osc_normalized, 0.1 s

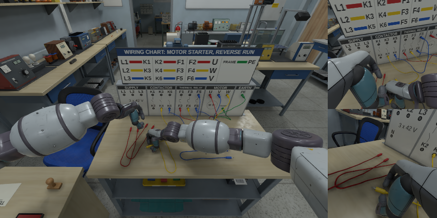R 700 84 801, -14 28 -95, 90 43 0, 13, tips 24 35 133, 26 82 135, 9 55 93. L 684 108 1024, 4 -42 -91, -100 -8 -1, 12, tips 24 -35 133, 26 -81 135, 9 -54 93. Base. Head 0 38. Camera 161 0 1520, 79 0 -62, 0 -100 0

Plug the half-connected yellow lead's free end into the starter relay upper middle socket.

[0.000, -0.002, -0.003, 0.000, 0.000, 0.000, 0.78, 0.000, 0.000, 0.000, 0.000, 0.000, 0.000, 0.000, 0.000, 0.000, 0.000, 0.000, 0.000, 0.000, 0.000, 0.000, 0.79, 0.000, 0.000, 0.000, 0.000, 0.000, 0.000, 0.000, 0.000, 0.000, 0.000, 0.000, 0.000, 0.000, 0.000]
